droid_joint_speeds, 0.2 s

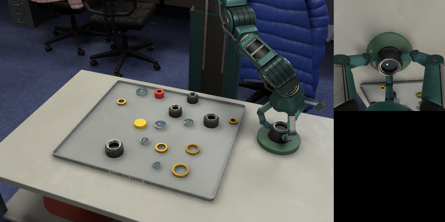R joints -34 46 46 38 -105 75, 465 338 45, 0 0 -100, 81 -58 0, 57, tips 0 -36 142, 32 18 142, -33 19 142. Torso joints 762. Base. Camera 1368 308 755, -75 -28 -60, -34 94 -1

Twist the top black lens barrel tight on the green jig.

[0.01, -0.62, 1.18, 0.01, 0.90, 1.98, 0.64, 0.000, 0.005, 0.008, -0.006, -0.003, 0.006, 0.005, -0.004, 0.009, 0.001, 0.000, 0.000, 0.00]
